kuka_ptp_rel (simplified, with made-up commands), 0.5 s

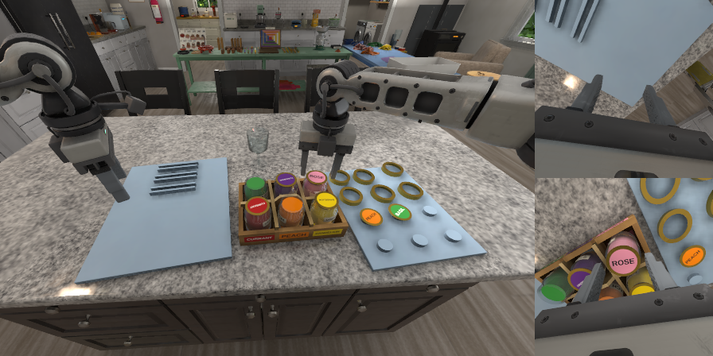R joints 96 14 -97 70 -83 87 -124, 523 -51 104, 0 0 -100, -1 -100 0, 62. L joints 115 77 -105 117 -81 96 -10, 363 342 154, 0 0 -100, -76 -65 0, 62. Torso joints 356. Base. Head 9 42. Camera 123 13 427, 74 12 -67, 15 -99 0

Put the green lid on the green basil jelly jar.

R: PTP_REL {A1 1.98, A2 13.96, A3 -2.00, A4 10.96, A5 0.39, A6 -0.82, A7 -3.27}
R: GRIP(64.6)
L: PTP_REL {A1 0.13, A2 -0.06, A3 0.10, A4 -0.10, A5 0.15, A6 0.19, A7 -0.02}
SET_torso({t1 -1.4})
